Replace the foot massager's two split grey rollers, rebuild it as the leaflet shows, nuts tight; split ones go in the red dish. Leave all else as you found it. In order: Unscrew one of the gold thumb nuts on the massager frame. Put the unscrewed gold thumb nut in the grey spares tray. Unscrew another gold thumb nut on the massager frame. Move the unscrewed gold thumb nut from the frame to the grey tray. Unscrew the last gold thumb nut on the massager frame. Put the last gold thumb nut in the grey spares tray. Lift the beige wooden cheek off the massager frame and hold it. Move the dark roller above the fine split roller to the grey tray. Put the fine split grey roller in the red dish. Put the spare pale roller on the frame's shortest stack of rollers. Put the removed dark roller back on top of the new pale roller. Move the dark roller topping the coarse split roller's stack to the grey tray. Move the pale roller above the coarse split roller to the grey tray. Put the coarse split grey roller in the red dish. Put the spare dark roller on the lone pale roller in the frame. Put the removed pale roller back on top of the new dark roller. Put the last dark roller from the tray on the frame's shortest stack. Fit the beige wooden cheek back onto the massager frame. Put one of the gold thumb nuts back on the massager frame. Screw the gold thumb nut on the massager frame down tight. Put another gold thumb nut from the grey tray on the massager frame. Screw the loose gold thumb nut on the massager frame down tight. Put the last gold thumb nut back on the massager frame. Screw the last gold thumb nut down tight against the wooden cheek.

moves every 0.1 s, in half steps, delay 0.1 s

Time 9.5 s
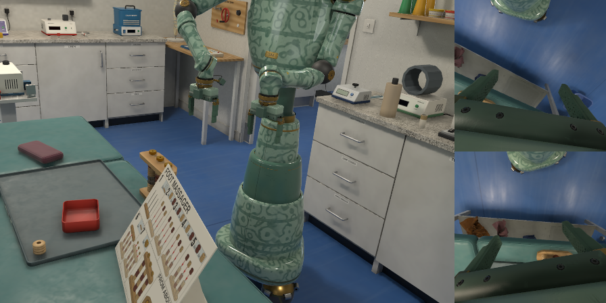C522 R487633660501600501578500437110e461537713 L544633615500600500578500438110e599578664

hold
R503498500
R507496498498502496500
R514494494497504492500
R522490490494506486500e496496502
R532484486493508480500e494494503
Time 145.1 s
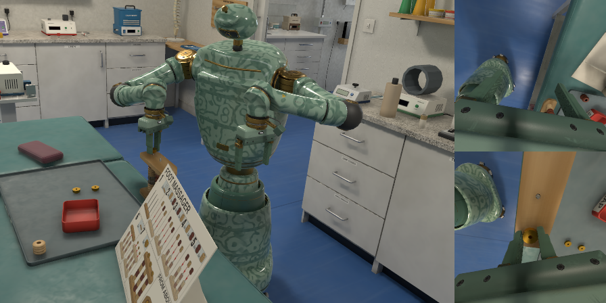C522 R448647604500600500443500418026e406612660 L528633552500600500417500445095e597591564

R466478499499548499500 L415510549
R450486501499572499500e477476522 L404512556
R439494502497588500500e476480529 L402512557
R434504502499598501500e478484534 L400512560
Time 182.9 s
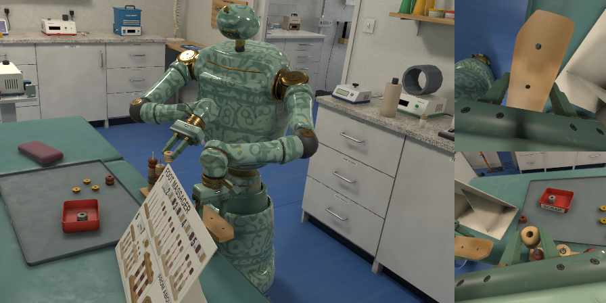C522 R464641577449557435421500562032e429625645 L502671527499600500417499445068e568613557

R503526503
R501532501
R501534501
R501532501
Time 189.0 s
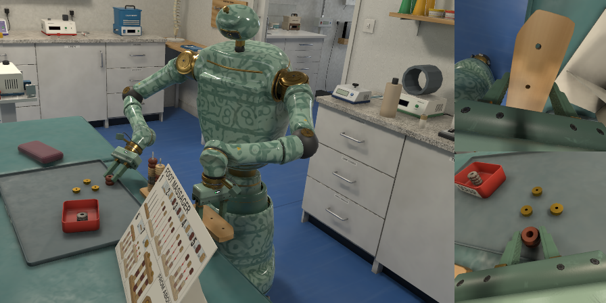C522 R405685615453558433418500557032e406631717 L502671527499600500417499445068e568614557

hold
R501482501
R503462500
R506450497
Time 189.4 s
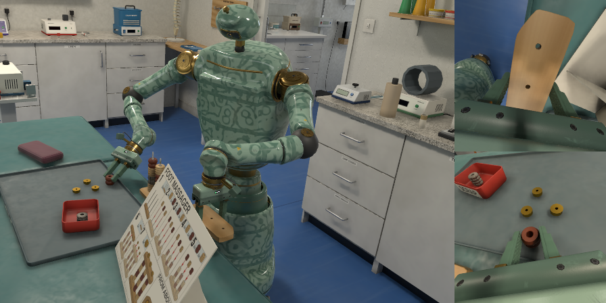C522 R405683615453557433418500557032e405630717 L502671527499600500417499445068e568614557

R514444491500498500500
R530434476501494499500
R549428461501492499500
R564426450500492500500
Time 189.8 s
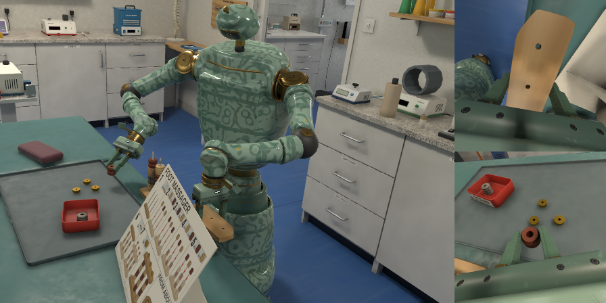C522 R410670612455558432416500555032e404629713 L502671527499600500417499445068e568614557

R572428444500494500500
R578430441499496499500
R579434440497496500500
R582440439499500501500
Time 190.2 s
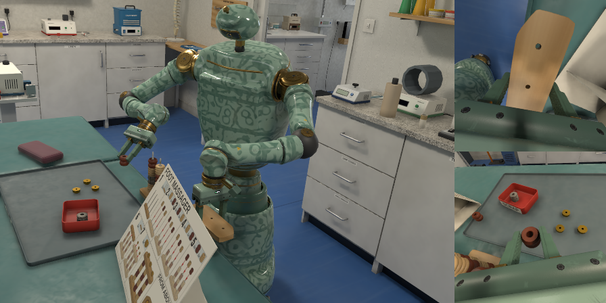C522 R426655600459558430414501551032e409637694 L502671527499600500417499445068e568614557

R585446439499502501500
R589450440499506501500
R589458443499508501500
R594468447499512501500
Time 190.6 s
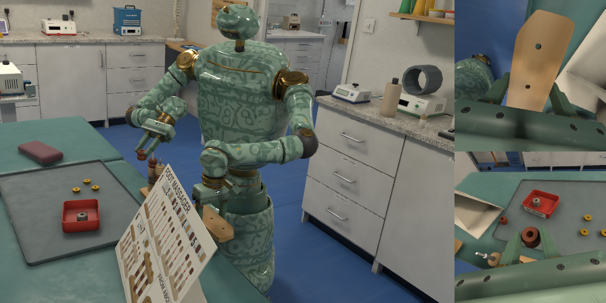C522 R445643587457557430415500553032e426645669 L502671527499600500417499445068e568614557

R591480453499514501500
R576492467500512500500
R554502482500510500500
R529504494
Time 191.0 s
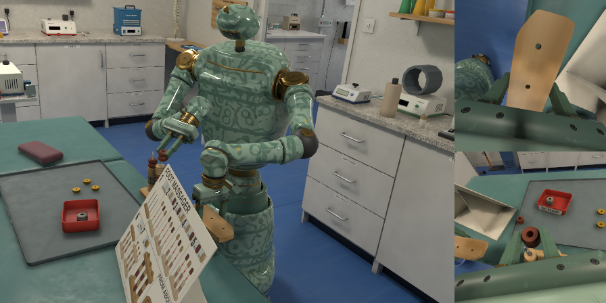C522 R462640578450557435421500561032e447648656 L502671527499600500417499445068e568614557

hold
hold
hold
R499512499
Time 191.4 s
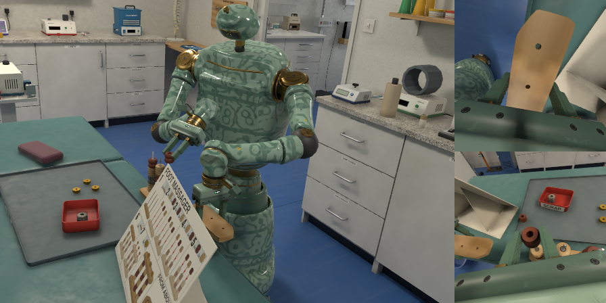C522 R464641577449557436422500562032e449649655 L502671527499600500417499445068e568614557

R494524497
R496530499
R499530501
R501530501501500499500
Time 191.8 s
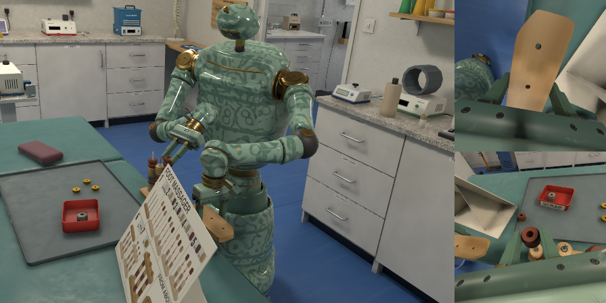C522 R464646577449557436422500562032e445649657 L502671527499600500417499445068e568614557

R499530501
R499528501e482496505
R500528503
R500540503
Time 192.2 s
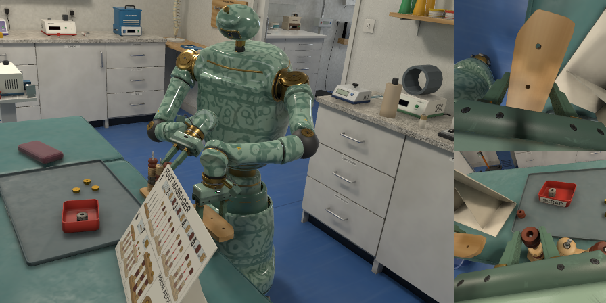C522 R464650577449556435422501562033e442648658 L502671527499600500417499444068e568613557

R499540501
R500522500
R501520501500500500518
R499518501
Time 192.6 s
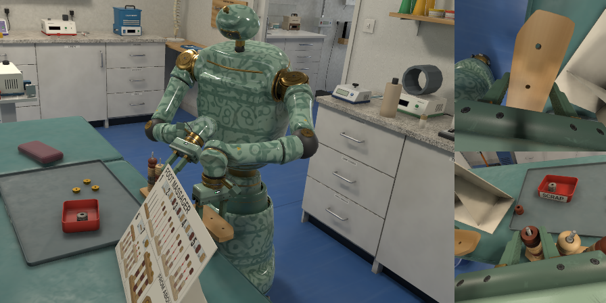C522 R464657577449557435422500562032e441648659 L502671528499600500417499445068e568613557

hold
R500498500
hold
hold
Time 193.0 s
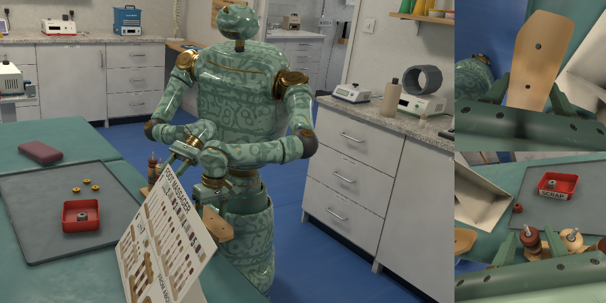C522 R464659577449558436422500562050e441649659 L502671527499600500417499445068e568614557

hold
R511484512
R521468524
R527458533
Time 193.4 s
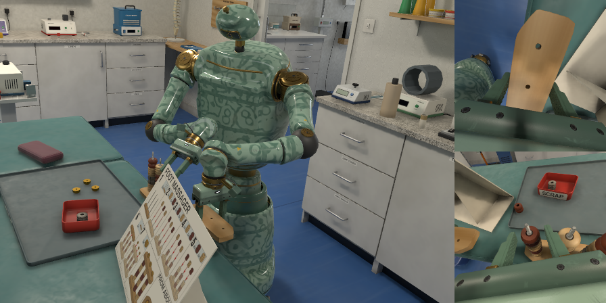C522 R466656579449558436422500562050e443650660 L502671527499600500417499445068e568614557

R526456534
R516456533503506497500
R499458534504510496500
R471460541506510497500
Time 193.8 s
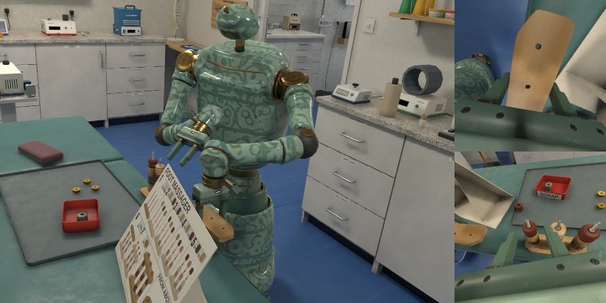C522 R469647587449560439424501565050e454655662 L502671527499600500417499445068e568614557

R446464548504508498500e531524534
R422478553499502501500e487522553
R409492555496496504500
R422504548495492506500
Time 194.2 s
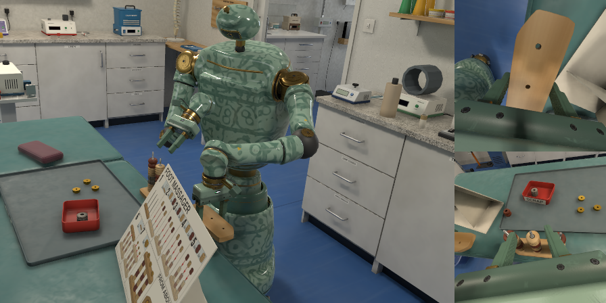C522 R453642597448560439424501565050e450659673 L502671527499600500417499445068e568614557

R446512535496492504500
R474510517497494503500
hold
hold
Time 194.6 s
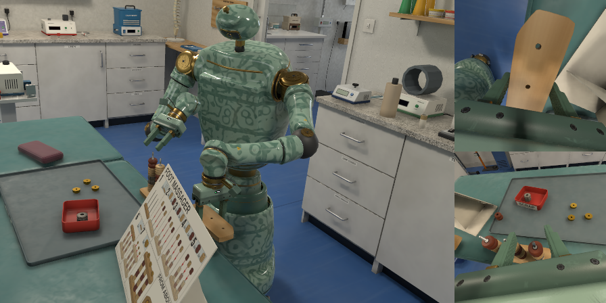C522 R446644602450557435421500562050e437657681 L502671527499600500417499445068e568614557

hold
R500522503
R502544504
R500560503501500501500
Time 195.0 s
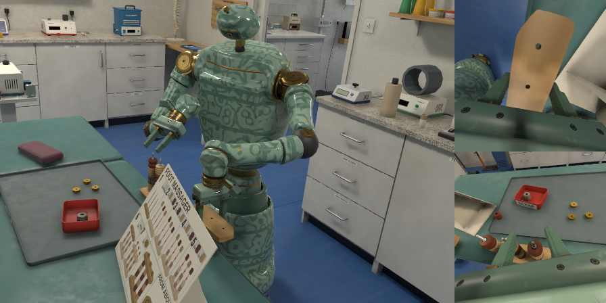C522 R446648602449557435421500562050e435657684 L502671527499600500417499445068e568614557

R500566503
R501554501
R501538501
R500518503
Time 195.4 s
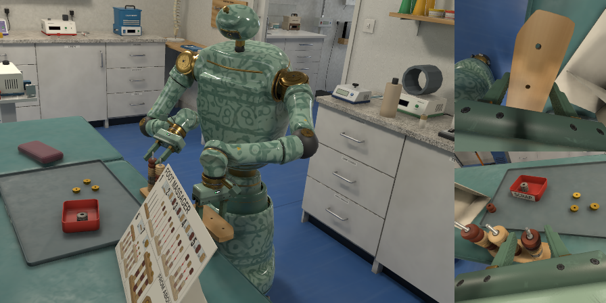C522 R446660602449557436422500562050e430655689 L502671527499600500417499445068e568614557

hold
R500500500
R500500500500500500477
hold
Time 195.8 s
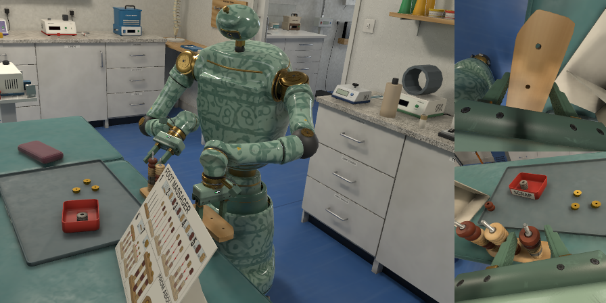C522 R446661602449558436421500562045e430655689 L502671527499600500417499445068e568614557

hold
hold
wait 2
R500482500
R500464500499500499500
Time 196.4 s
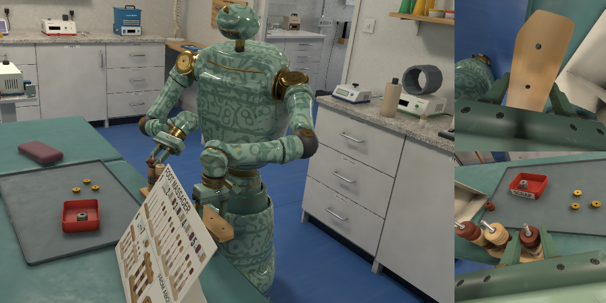C522 R446660602449557436421500562032e430655689 L502671527499600500417499445068e568614557

R501442499
R500428500e524506468
R497430500
R492444500499502501500
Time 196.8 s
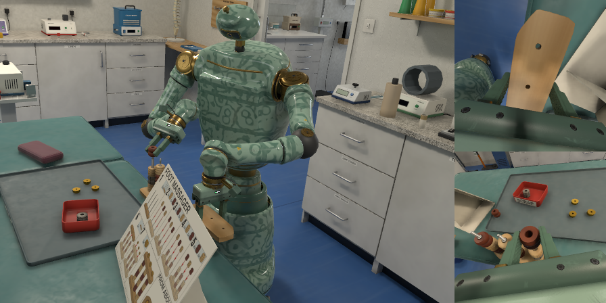C522 R446646602450558435421501562032e435656683 L502671527499600500417499445068e568613557

R476464500499506501500
R457486499497510503500
R439516504497510503500
R428542513497506503500
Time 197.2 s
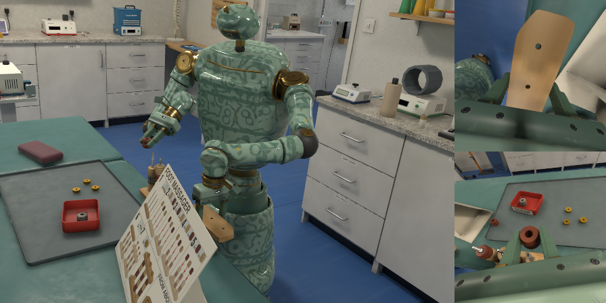C522 R437644602445556438425500566032e432655683 L502671527499600500417499445068e568613557

R425568526499498501500
R428586537500490500500
R433594542501486499500
R434598540503486497500
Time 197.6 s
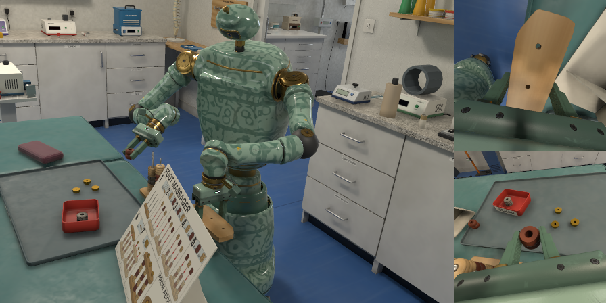C522 R421661608448555435422500563032e413642705 L502671527499600500417499445068e568613557

R430598536503488497500
R429594533503492497500
R443580524501494499500
R460562515
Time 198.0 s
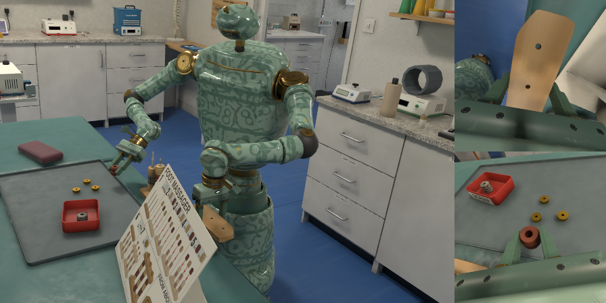C522 R407681614453557433418500558032e408633717 L502671527499600500417499445068e568613557

R479546508
R493532505501500499518
R500516503
hold
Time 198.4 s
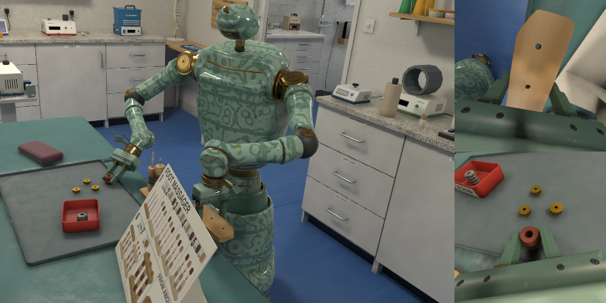C522 R404688615453558433418500557050e408634717 L502671527499600500417499445068e568613557

hold
hold
hold
R505480507
R511462512
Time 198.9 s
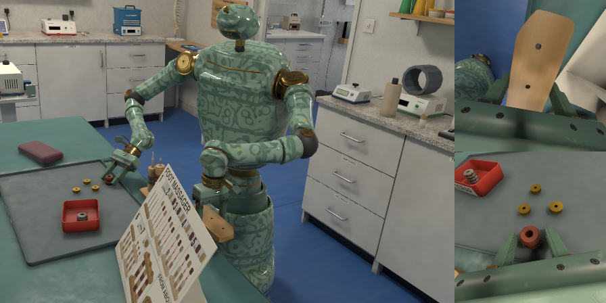C522 R404686615453558433418500557050e408633718 L502671527499600500417499445068e568614557

R513456515
R515454511500502500500
R524448500500504500500
R538440488500506500500
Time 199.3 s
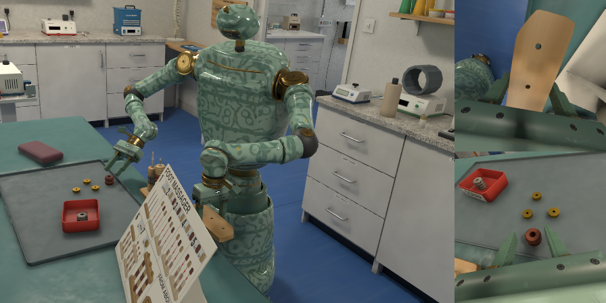C522 R408676617453558434419500558050e407631720 L502671527499600500417499445068e568613557

R550426478500510500500
R558414469500512500500
R562410462500510500500
R565412459500510500500
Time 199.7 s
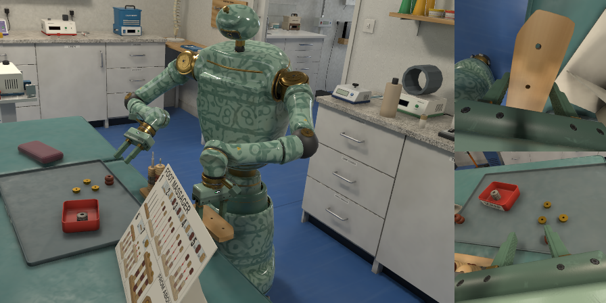C522 R420659611448558437423500564050e411640707 L502671527499600500417499445068e568613557

R567418456499508501500
R572426457497504503500
R575446465497498503500
R574466475499494501500
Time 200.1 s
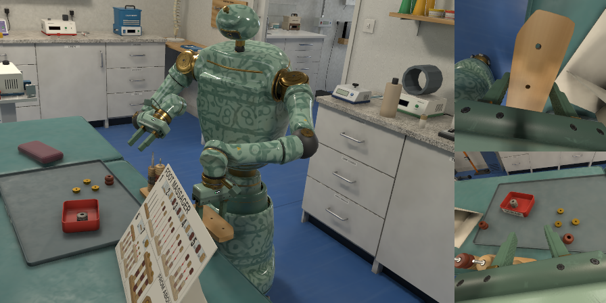C522 R435644603446557438425500566050e427652685 L502671527499600500417499445068e568613557

R565486488500492500500
R552500499500492500500
R531504501
hold
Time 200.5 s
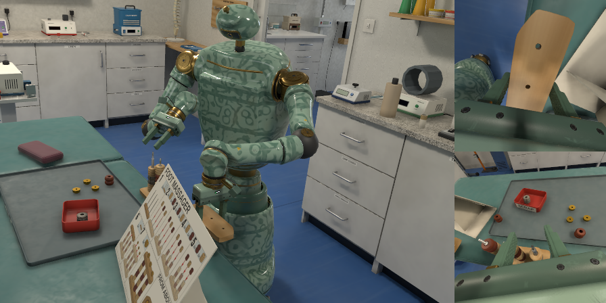C522 R446642602449557435422500562050e435656680 L502671527499600500417499445068e568613557

hold
hold
R500520503501500499500
R500546503501498499500
R499566501
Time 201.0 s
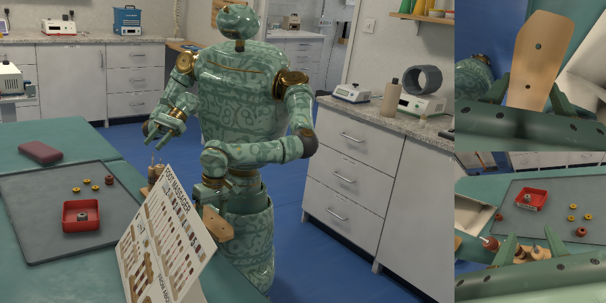C522 R446646602449558436421500562050e432655682 L502671527499600500417499445068e568613557

R499578501e459482530
R500578503500500500500e467486524
R500572503
R500554503
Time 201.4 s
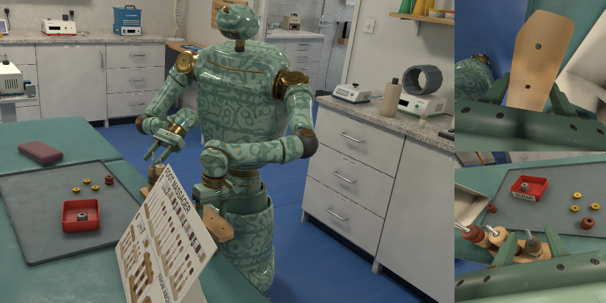C522 R446662602449557436421500562050e426652688 L502671527499600500417499444068e568614557

R501536501
R501518501
hold
hold
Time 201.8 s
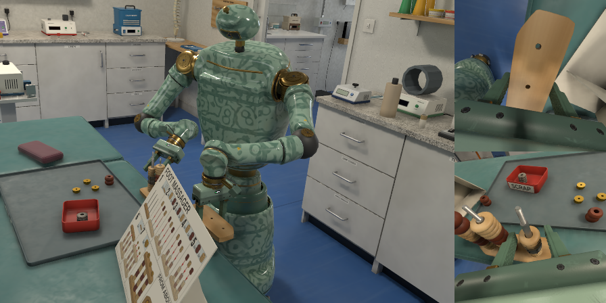C522 R446669602450558436421500562050e425652689 L502671527499600500417499445068e568614557

R501498501500500500478
hold
hold
hold
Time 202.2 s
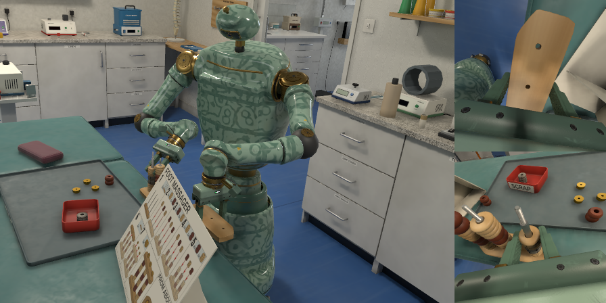C522 R446669602450558436421500562032e425652689 L502671527499600500417499445068e568614557

R500500500500500500495
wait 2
R500484500
R500464500
R501442501
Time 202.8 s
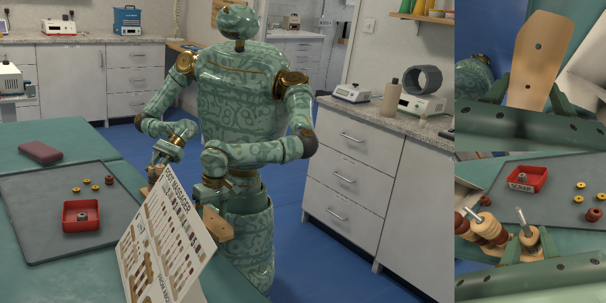C522 R446667602450558436421500562031e425652688 L502671527499600500417499445068e568614557

R501428501
R500420500
R500420500
R497432500499502501500
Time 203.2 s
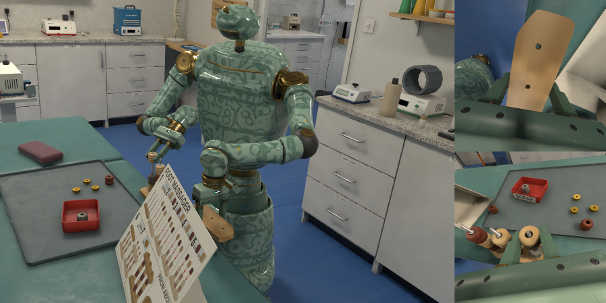C522 R446651602450558435421500561031e431654683 L502671527499600500417499445068e568614557

R489446501499506501500
R473468503499508501500e506498487
R455490508499510501500e476488508
R434516519497512503500
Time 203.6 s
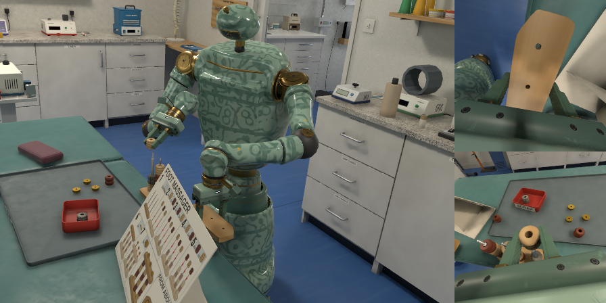C522 R442642602447557437424500564031e432654681 L502671527499600500417499445068e568614557

R421536534497510503500
R416554548
R418566558501498499500
R422574562501494499500
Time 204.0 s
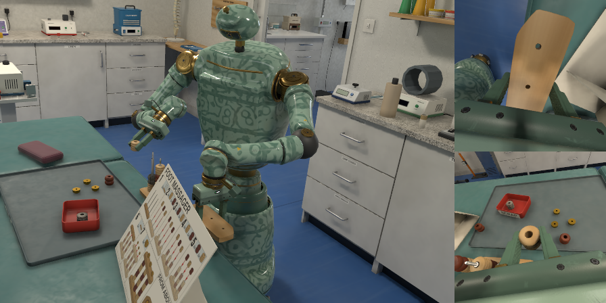C522 R425651609443556440427500569031e414644701 L502671527499600500417499445068e568614557

R425576565501490499500
R425576562501488499500
R424574558501488499500
R423574552501488499500
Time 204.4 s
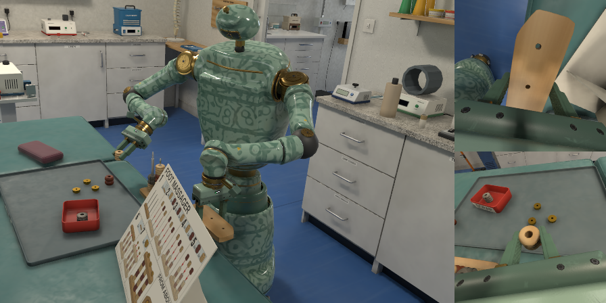C522 R408668622447557436423500564031e405626724 L502671527499600500417499445068e568614557

R423574546501488499500
R439564534501492499500
R460554520500496500500
R481540509500498500500
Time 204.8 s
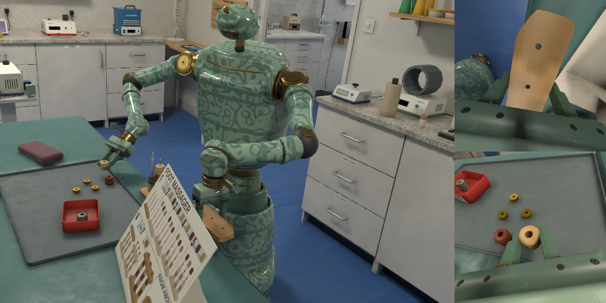C522 R393683630452557433419500558031e404619730 L502671527499600500417499445068e568614557

R494528503500498500519
R500514500500500500500
hold
hold
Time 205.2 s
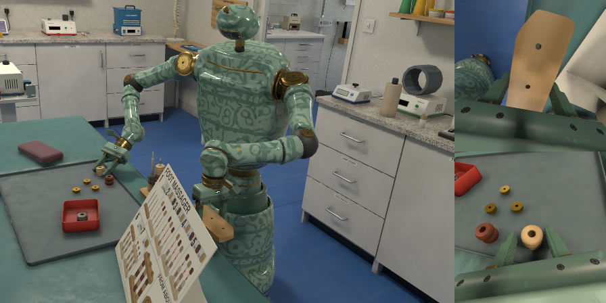C522 R391688631453557433418500557050e405621730 L502671527499600500417499445068e568614557

R501498501
hold
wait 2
R505480507
R511462512
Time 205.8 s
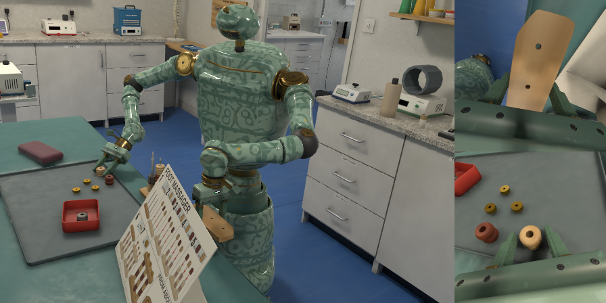C522 R392688631453557433418500557050e404620730 L502671527499600500417499445068e568614557

R512456514
R513456509497502500500
R521452495496508502500
R533446479494514503500
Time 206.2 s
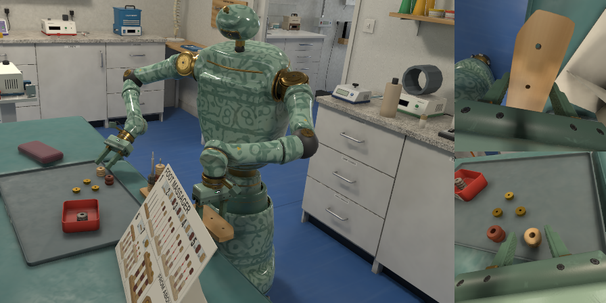C522 R394678634452557433419500559050e403615733 L502671527499600500417499445068e568614557

R548436459492516506500
R558426445493514507500
R568424437495512506500
R572428436495510506500
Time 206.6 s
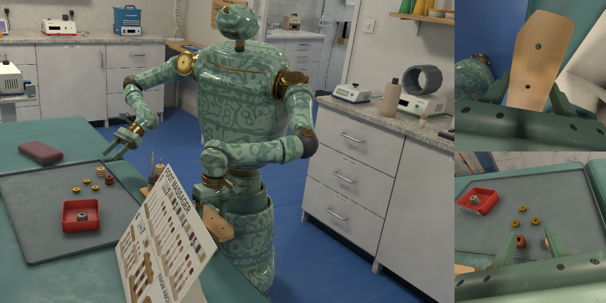C522 R405664624443552436426500567050e406629722 L502671527499600500417499445068e568614557

R576432434
R579438434497502503500
R585442436499498501500e559568384
R588448442501496499500e571556386
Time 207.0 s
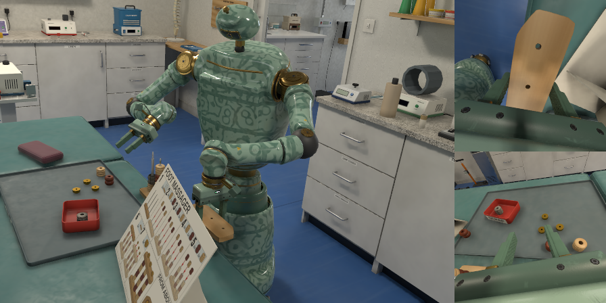C522 R422650610440549437428500569050e417647699 L502671527499600500417499445068e568614557

R591460453504492496500e580548400
R586474467507490493500e580538421
R573488485510490492500e567528450
R552498499510490492500e550520475
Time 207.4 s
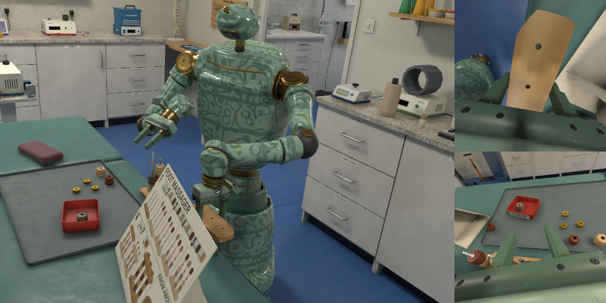C522 R441642601446554436424500565050e434655681 L502671527499600500417499445068e568613557

R530502503
hold
hold
hold
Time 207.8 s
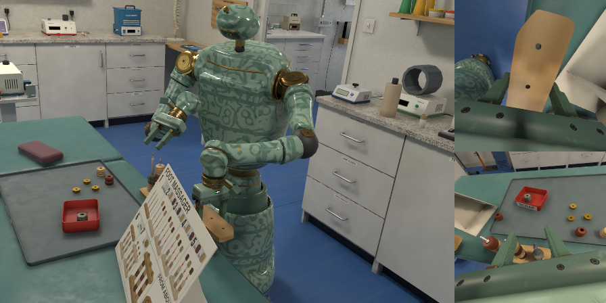C522 R446643602449557436421500562050e438657680 L502671527499600500417499445068e568614557

R497520503
R497544503
R497564503
R500574503
